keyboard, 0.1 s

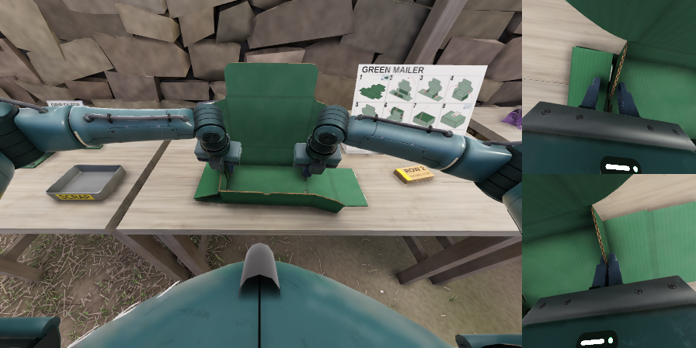R 143 380 376, 1 95 31, 100 0 -4, 2. L -113 376 395, -4 93 37, 99 7 -9, 31. Base. Head 0 46. Camera 1208, 0 72 70, 100 0 0

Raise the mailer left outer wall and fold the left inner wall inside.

R> x2 L> a3 r21 s1 l1 z13
